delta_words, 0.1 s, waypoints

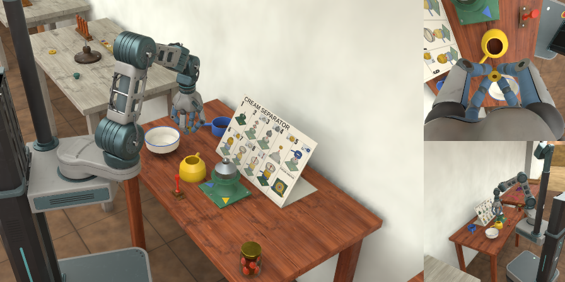R -88 1019 1529, -1 100 1, -95 -1 31, 21, tips 0 -19 156, 20 0 156, 0 21 156, -20 0 156. Base. Camera 1216, 0 58 82, 100 0 0

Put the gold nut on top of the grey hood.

R right 80 near 70 ccw 17 close 15t500517491i472500483m500471482r528500483
